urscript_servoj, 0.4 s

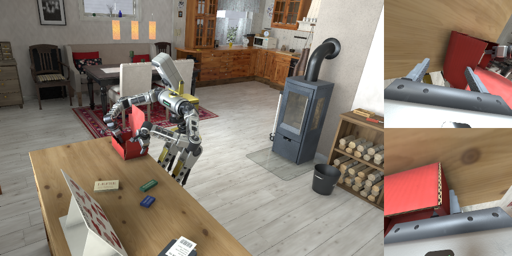R joints 73 26 -82 79 -87 101 55, 424 -116 852, -38 -1 -92, 0 -100 1, 9. L joints 52 59 -43 107 -79 87 42, 417 202 956, -1 -54 -84, 0 -84 54, 86. Torso joints 386. Base. Camera 1054 1671 1795, -53 -75 -40, -83 55 6
servoj([1.2788, 0.4474, -1.4370, 1.3849, -1.5156, 1.7663, 0.9556]) # right
rq_move(234) # right
servoj([0.9117, 1.0240, -0.7528, 1.8688, -1.3861, 1.5142, 0.7270]) # left
rq_move(56) # left
set_torso([0.386])
set_base([0.000, 0.000, 0.0000])

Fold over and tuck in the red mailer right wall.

servoj([1.2705, 0.4370, -1.4390, 1.3627, -1.5037, 1.7708, 0.9405]) # right
rq_move(255) # right
servoj([0.7771, 0.9210, -0.7391, 1.8762, -1.3480, 1.2913, 0.7034]) # left
set_base([0.000, 0.000, -0.0001])
